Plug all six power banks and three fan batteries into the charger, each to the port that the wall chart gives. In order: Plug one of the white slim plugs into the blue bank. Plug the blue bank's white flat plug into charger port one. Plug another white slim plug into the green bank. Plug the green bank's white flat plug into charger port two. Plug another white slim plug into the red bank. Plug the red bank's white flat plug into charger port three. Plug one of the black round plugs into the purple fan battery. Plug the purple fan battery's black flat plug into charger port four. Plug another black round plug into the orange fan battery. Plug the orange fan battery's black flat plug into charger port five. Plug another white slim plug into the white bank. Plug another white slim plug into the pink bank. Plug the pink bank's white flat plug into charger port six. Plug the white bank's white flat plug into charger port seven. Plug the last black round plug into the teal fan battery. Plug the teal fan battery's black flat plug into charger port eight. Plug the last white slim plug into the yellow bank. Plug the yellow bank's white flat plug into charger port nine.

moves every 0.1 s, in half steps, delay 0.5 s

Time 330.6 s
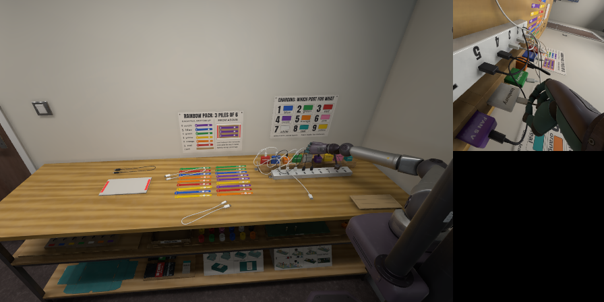C532 R635675537493544590400499493000t518542604i519554606m507545563r490543556l478542551e717633425

hold
hold
Rt502517489i503486491
hold
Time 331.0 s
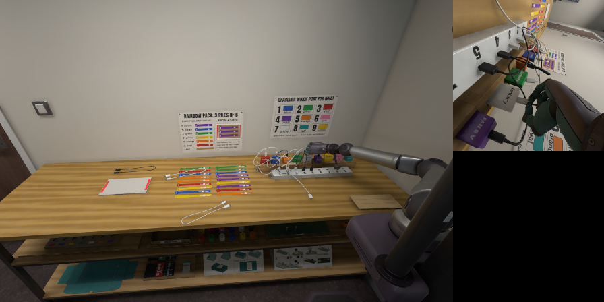C532 R634675537493544590400499493000t518542605i519554606m507545563r490543556l478542551e717633425

R500498498
hold
hold
hold
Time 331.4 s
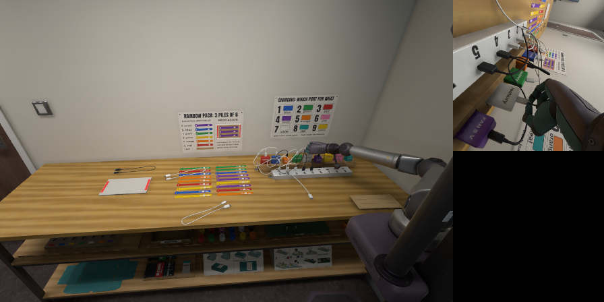C532 R634675537493544589400499493000t518542605i519553606m507545563r490543556l478542551e717632425

Ri503485490
Rt501511492i502490494m500500502r500500501l500499501
Rt500498498i500502499m500500504r500497503l501499503
Rt499488501i498511501m500497509r500497507l501497506
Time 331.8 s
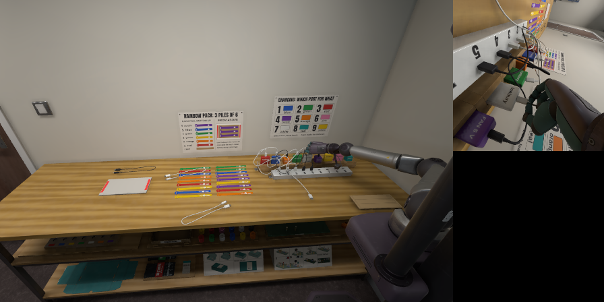C532 R635675537493544590400499493000t518543605i519553606m507545563r490543556l478542551e717632425

Rt499485503i498513502m500498509r500499508l501498507
Rt499486503i498513502m500500504r500500506
Rt500495501i499505501m500500502l500500502
Rt500499499i500501500m500501502l500500501
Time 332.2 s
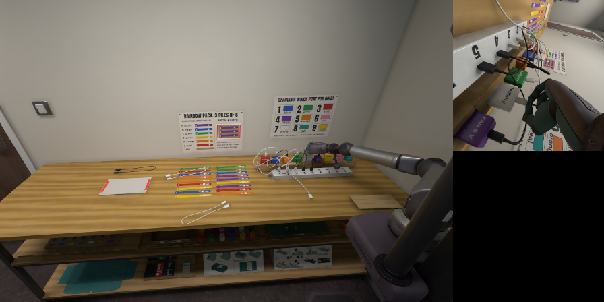C532 R634675537493544590400499493000t518543605i520552606m507545564r490542557l478541551e717632425

Rt500501499i500498500
hold
R500498496
R499500486
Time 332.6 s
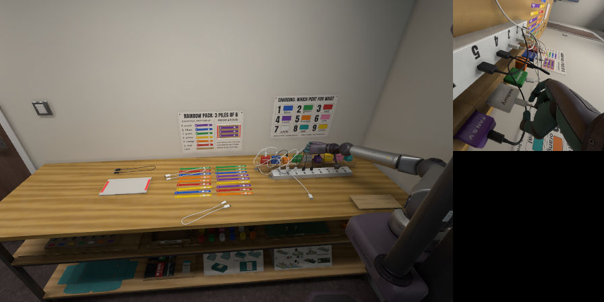C532 R634675537493544590400499493012t517528607i517567608m507543572r490540565l479539559e717633425

R498502474500498498500
R501490458496492496500
R506472447487486491500
R516454435477476484500
R523442426466466476500
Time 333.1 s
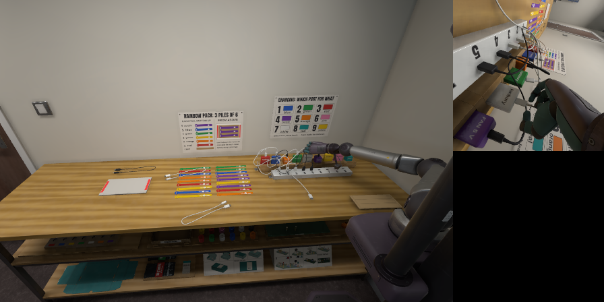C532 R634675537493544590400499493011t517528606i517565608m507543574r490540566l478539559e717633425

R525440428460458469500
R526444432457454463500
R524448438459454461500
R520452441461456459500
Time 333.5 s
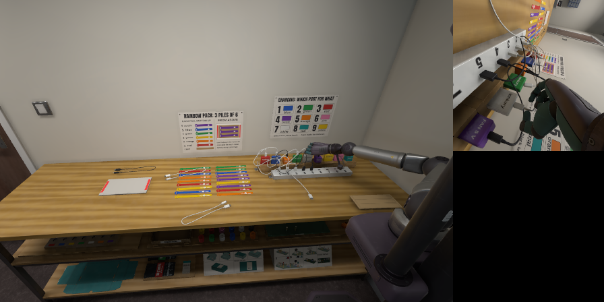C532 R635673531491547588401502488011t517528606i517565608m507543574r490540566l479539559e720629423

R518456441463456456500
R514460437467456456500
R507468429469456456500
R499474420471454458500
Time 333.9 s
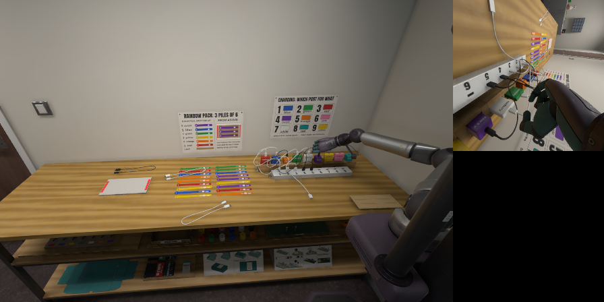C532 R639665520483566573407514466011t517528606i517565608m507543574r490540566l479539559e722618421

R490482410471454460500
R484486405473452460500
R477492399475450462500
R475494395477450461500
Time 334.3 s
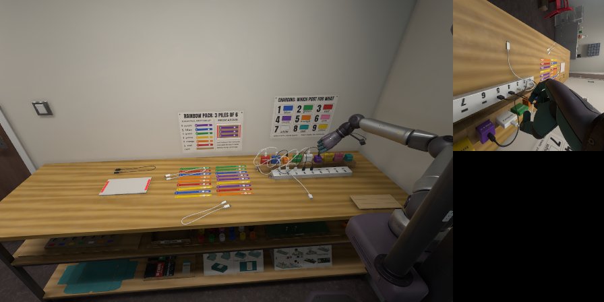C532 R641659510485582555423525441011t517528606i517565608m507543574r490540566l479539559e715606424

R473496394481450459500
R473498392485450459500
R471500390487448457500
R471500390491448457500
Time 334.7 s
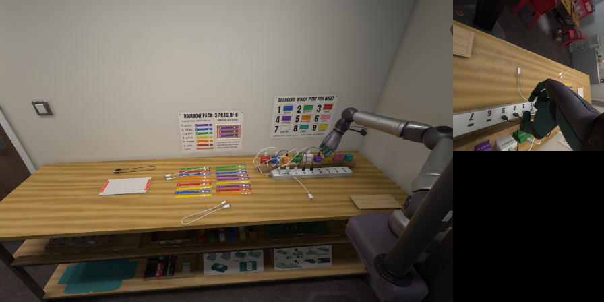C532 R640657495492592539447529421011t517528606i517565608m507543574r490540566l479539559e708597427

R473498390495450456500
R473498390499452458500e442460508
R477500401502456464500
R483500419502464470500
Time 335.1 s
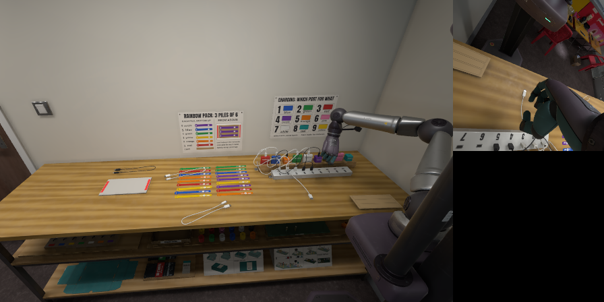C532 R636657478503596529477529407011t517528606i517565608m507543574r490540566l479539559e701590429

R488500447503476480500
hold
hold
R502498494
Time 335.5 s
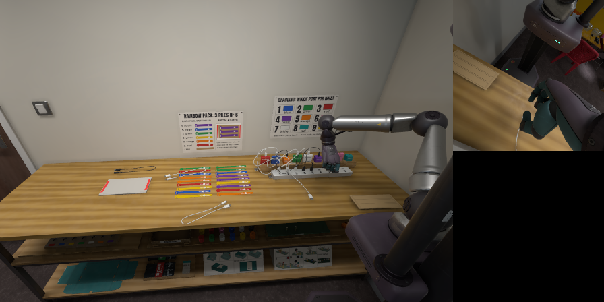C532 R632657461518594530510529405011t517528606i517565608m507543574r490540566l479539559e693583430

hold
hold
hold
hold
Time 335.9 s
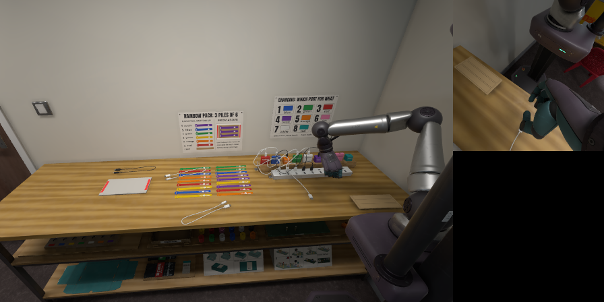C532 R630657453524591534526528408011t517528606i517565608m507543574r490540566l479539559e687579431

hold
R502500498
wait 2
B500501500
B500506500
B499513500
B498521500
B498528500
B498534500
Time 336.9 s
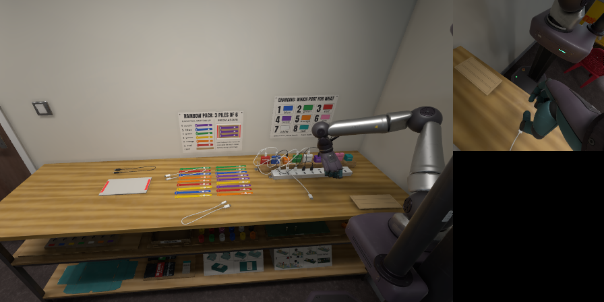C532 R631657453524591534526528408011t517528606i517565608m507543574r490540566l479539559e687579431

B497540499
B497546499
B497552499
B496557500
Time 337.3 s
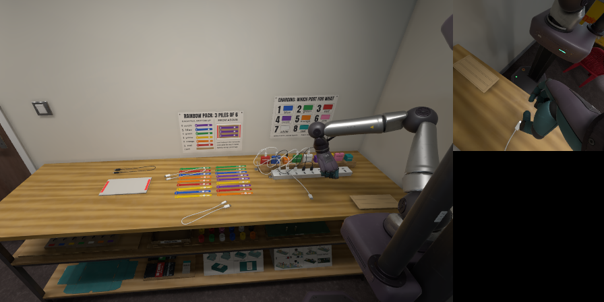C532 R624657452523591534526528408011t517528606i517565608m507543574r490540566l479539559e682579430

B496561500
B496564499
B496567499
B495569499
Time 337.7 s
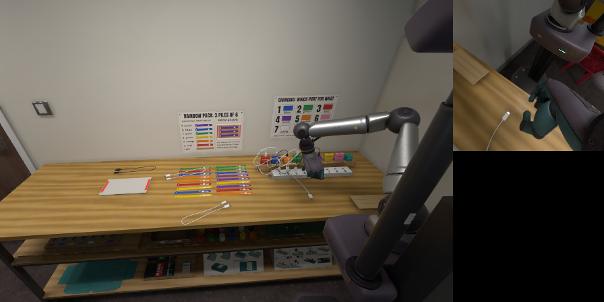C532 R606657451524591534526528408011t517528606i517565608m507543574r490540566l479539559e665579429

B495571500
B495572499
B495573499
B496572499
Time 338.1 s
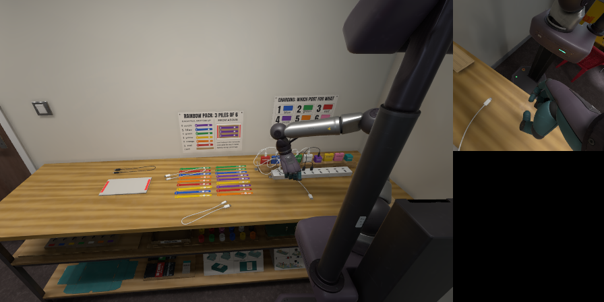C532 R580657449524591534526528407011t517528606i517565608m507543574r490540566l479539559e639579427

B496570500
B495568500
B495565499
B496562499
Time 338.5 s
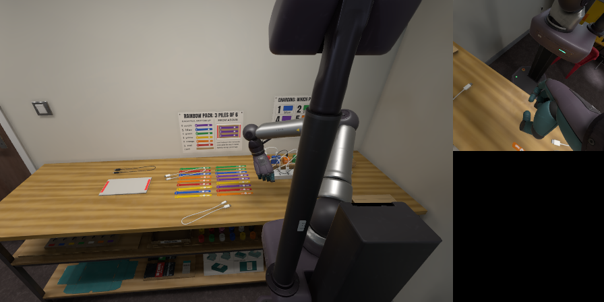C532 R549657446524591534526528407011t517528606i517565608m507543574r490540566l479539559e608579425

B496558499
B497553500
B497548500
B497542500
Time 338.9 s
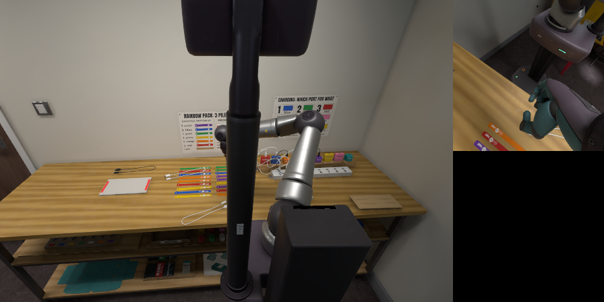C532 R519657444524591534526528407011t517528606i517565608m507543574r490540566l479539559e578579422

B497536499
B498529499
B499522500
B499515500
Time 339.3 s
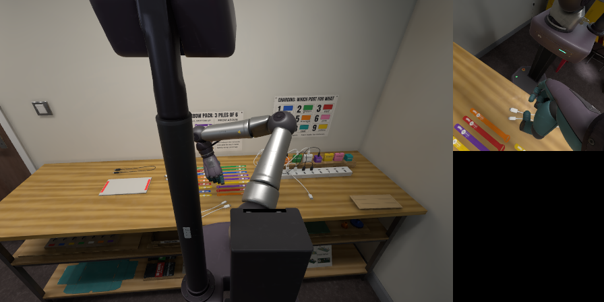C532 R494657442524591534526528407011t517528606i517565608m507543574r490540566l479539559e553579420

B500508500
hold
hold
hold
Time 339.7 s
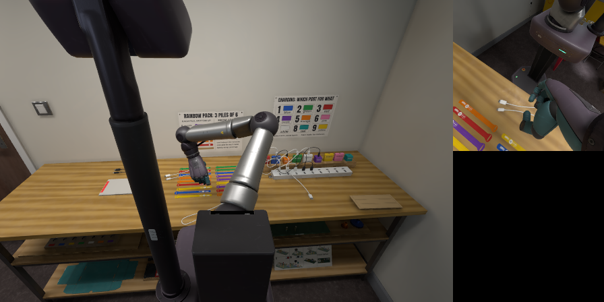C532 R480657441524591534525528407011t517528606i517565608m507543574r490540566l479539559e537579419

hold
hold
hold
hold
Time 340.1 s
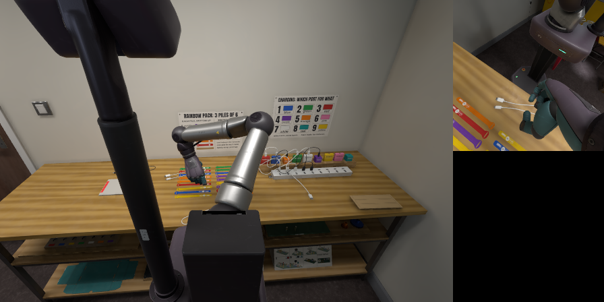C532 R477657441524591534525528407011t517528606i517565608m507543574r490540566l479539559e533579419

R506522500496494494500t500501499i500498499
R512546501491488489500t501507497i502492497m500500498r500501498l500500498
R520580502486480481500t500503499i500497499m499500500r500501500l501500500
R524606504482474473500t501509497i501492496m500500498r500500498l501500498e443544545
R528622504482470469500t500499501i500500501m500500501r500500501l500500501e430552550
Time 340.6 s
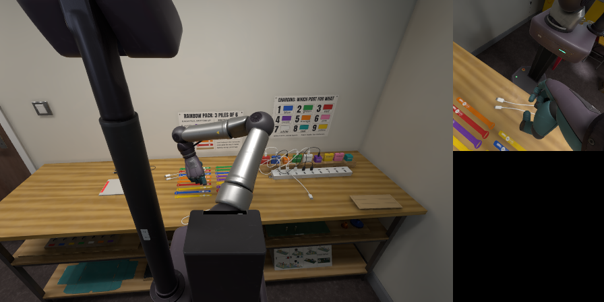C532 R477657441524591534525528407011t517528606i517565608m507543574r490540566l479539559e533579419

R528626504481468467500t500497502i500503502l500500501e424562550
R526612502484470469500i499505503r500500502e425556542
R522590502488476475500e430540530
R516558501493484485500e449520516
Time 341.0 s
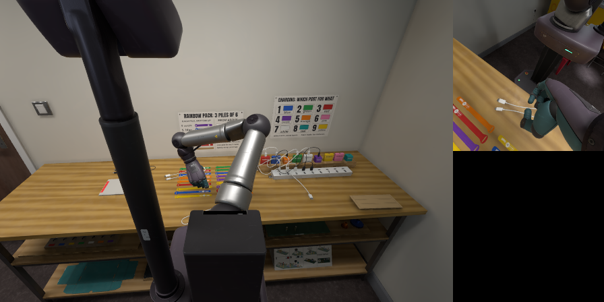C532 R479665442528591531533521408004t518533605i518560606m506543573r490541565l479539559e530582422

hold
hold
hold
hold
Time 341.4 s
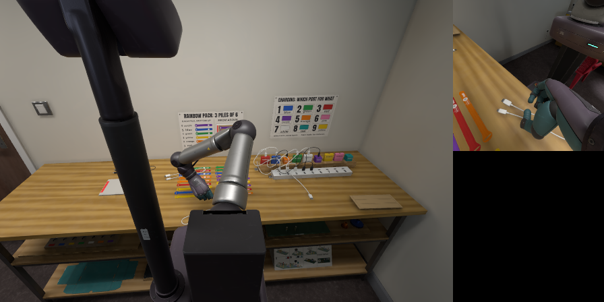C532 R483684443539588527550505414006t518531606i518562608m506543574r490540566l479539559e519591430

hold
hold
hold
hold
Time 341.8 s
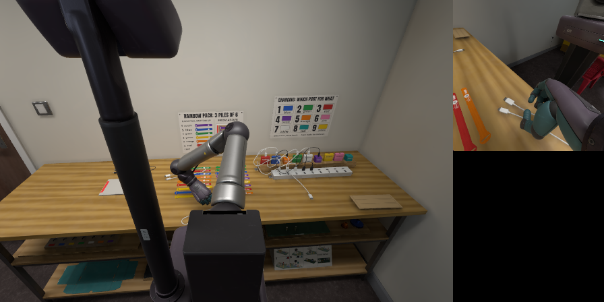C532 R485690443542587527555500416007t518531606i518563608m506543574r490540566l479539559e513593432

hold
R515508507498498498500
R529518516494496494500
R546534528489496491500
R559546538487494489500
R561558539485494491500
R557566538487494491500
R542566525
R525560516496496496500
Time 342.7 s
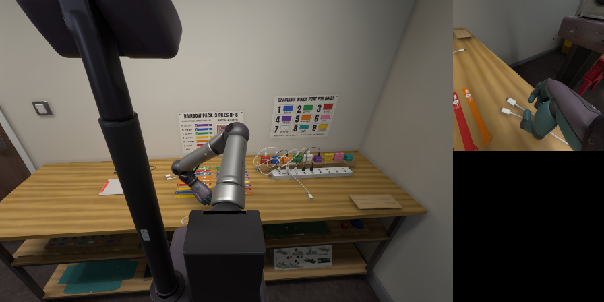C532 R487691444543587526556498417007t518531606i518563608m506543574r490540566l479539559e513594432

R509540509498492498500
R499522510500488500500
R491508515502478502500
R488502521506472506500
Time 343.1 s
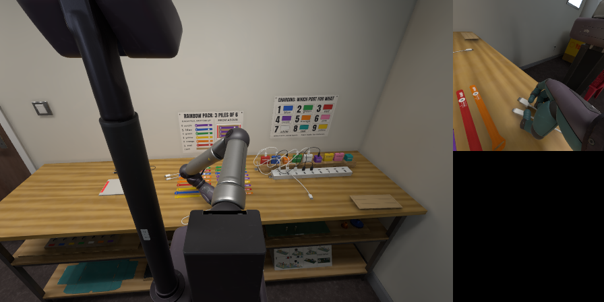C532 R496701451547586521558488419007t518531606i518563608m506543574r490540566l479539559e514601434

R489504517513476511500
R493506509519484519500
hold
R500502500511498511500
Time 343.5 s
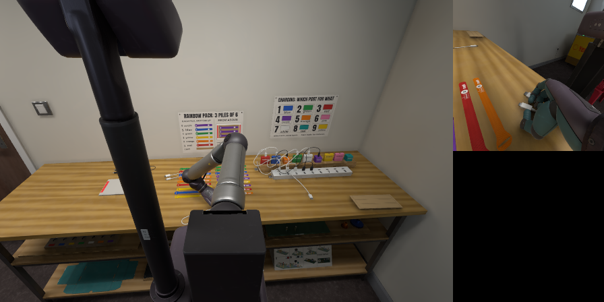C532 R498707453547586521561486422007t518531606i518563608m506543574r490540566l479539559e512607436

hold
hold
R502500498
Rm500500501
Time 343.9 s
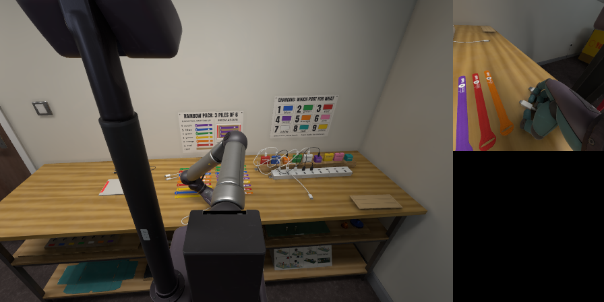C532 R496708456538586533571496429007t518531606i518563608m506543574r490540566l479539559e512605435

hold
hold
R504500498
Re506508502
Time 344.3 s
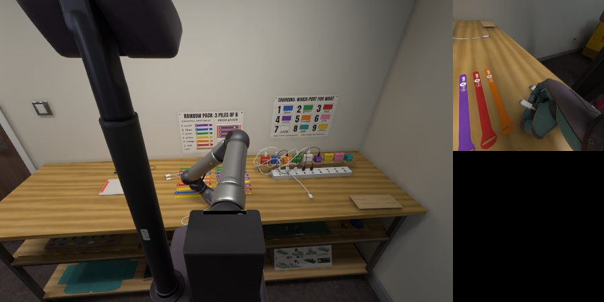C532 R496708456535587535571500429007t518531606i518563608m506543574r490540566l479539559e514603435

Ri500501500
hold
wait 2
Ri499500501
Rt499505500i500496500
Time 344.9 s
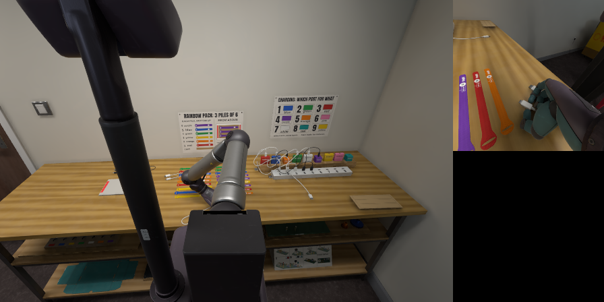C532 R496708456535587535571500429007t518531606i518562608m506543575r490540566l479539559e514603435

R502496498i500495500
R502494500t500504500
Rt500498500i500499500
Rt501505496i501494496m500500498r500500498l500500499
Rt502513492i503487492m500500497r500500497l500500497
Rt502517490i503484490m500500497l501500497
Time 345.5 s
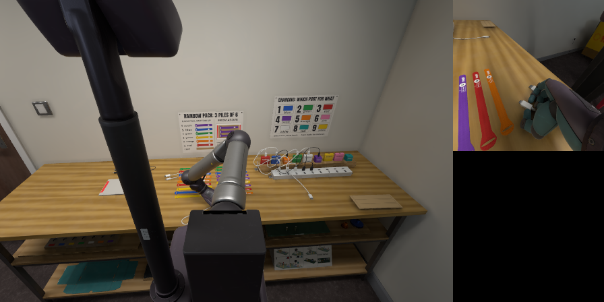C532 R496708456535587535571500429004t517533606i518561608m506543575r490540566l479539559e515604435

Rt502512494i502488493m500500497r500500497
R500496498t501509496i500490495m500500497r500500497l501501497
R500494498t501507497i499492496m500500497
R500488498i500492496m500500497r500500497l500500498
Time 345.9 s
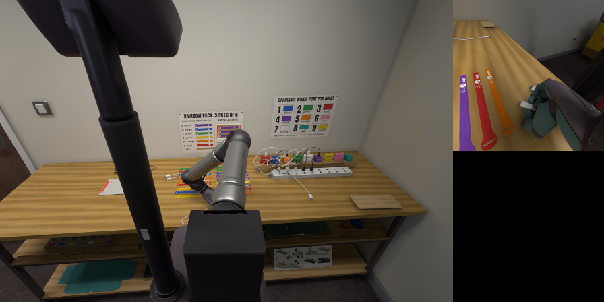C532 R496708456535587535571500429002t517534605i518559607m506543574r490540565l479539559e515603435

R502482498m500500497r500501497l500500498
R502480498
Rm500500497r500501497l500501498
hold
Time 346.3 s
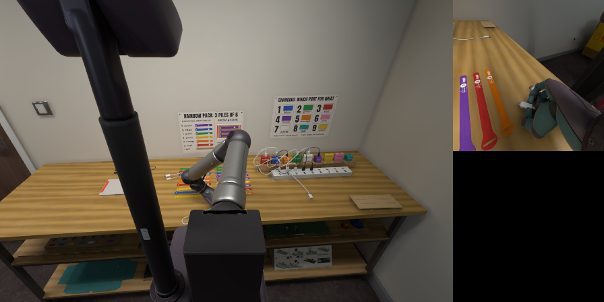C532 R496707456535587535571500429001t517535606i519559608m507543570r490540561l479540555e515603435

hold
Rm500501498r499501499l500501499
hold
hold
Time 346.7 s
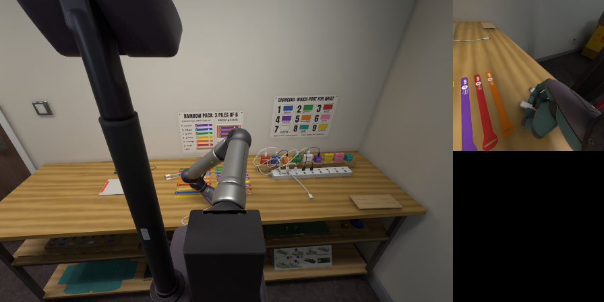C532 R496705456535587535571500429001t517535606i518559608m507543566r490541558l479540553e515602434

hold
hold
R500498498
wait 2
R500506500
R502514500
R502518498
R502514498
R502510498
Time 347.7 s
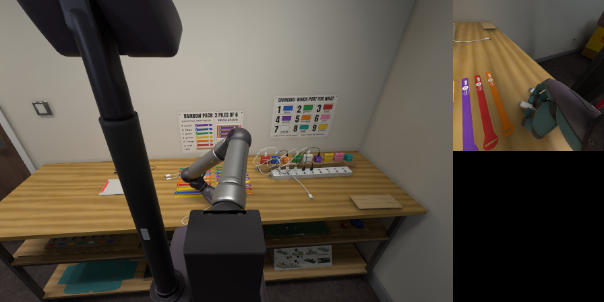C532 R496705456535587535571500429002t517535606i518559608m507545563r490542556l478542551e515601434

R502504498
hold
hold
R502500498t501505498i501493497r500501500
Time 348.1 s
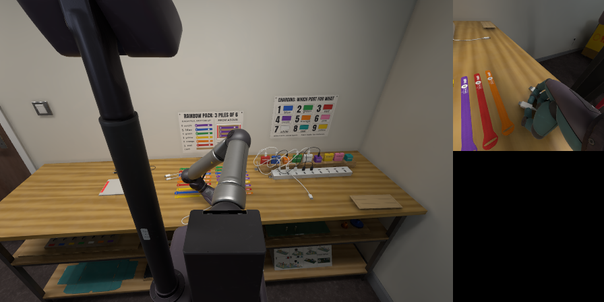C532 R496707456535587535571500429002t517535606i518559608m507545563r490542556l478542551e515602434

Rt500502499i500498499
Rt500499500i500501500r500499500
Rt500497500i500504500r500499500
Rt500497500
hold
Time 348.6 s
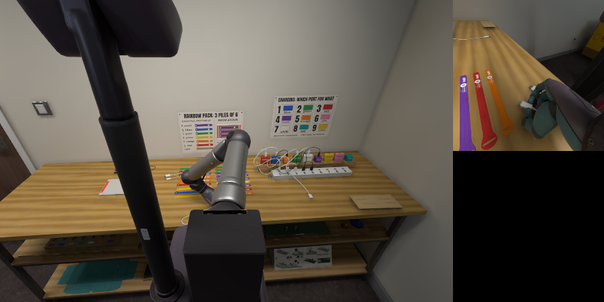C532 R496707456535587536571500429002t517535606i518559608m507545563r490542556l478542551e515603435

Rm500499505r500499502l501498502
Rm500499506r500499506l501498505
Rt500504501i500495500m500499510r500499509l501498508
hold
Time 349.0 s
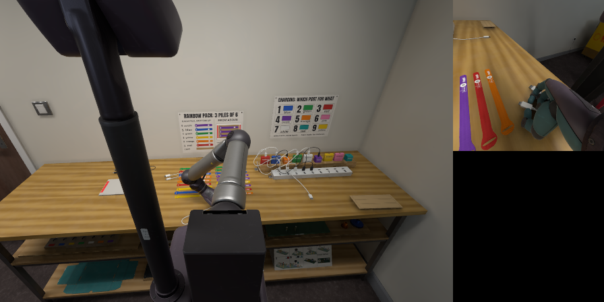C532 R496708456535587535571500429005t517533606i518561608m507545563r490542556l478542551e515603435

R502496498i500495500r500500504
Rt500498499i500499499
Rt501505496i502493495m500501499r500500499l500500499
Rt502513492i503487491m500500497r500500497l500500498
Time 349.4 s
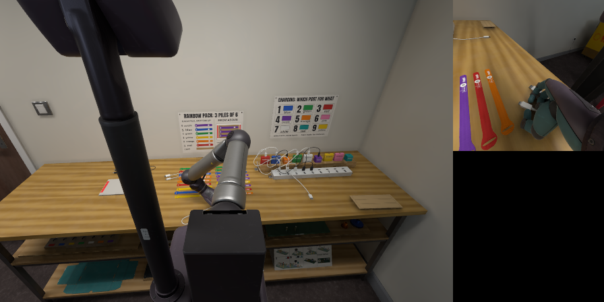C532 R496708456535587535571500429006t517532606i518563608m507543568r490540560l479539554e515603435

Rt502518490i503484490m500500497l501500497
R500496498m500500497r500500497
R500492498t502518489i502482489m500500497r500500497l501501497
R500484498i503482488m500500497
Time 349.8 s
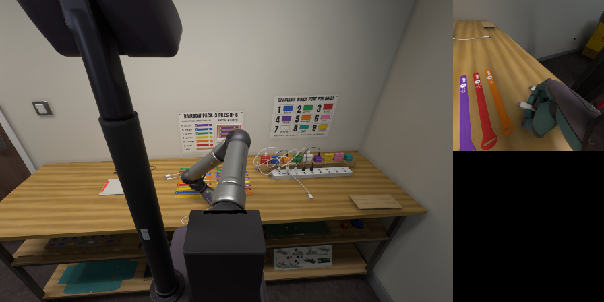C532 R496707456535587535571500429002t517533606i518559608m507543574r490540566l479539559e515603435

R502480498m500500497r500500497l500500498
R502482500i503481487m500500497r500501497l500500498
Rt503516491i504483488m500500497l500500498
Rt502512494i503486492m500500497r500501497l500501498
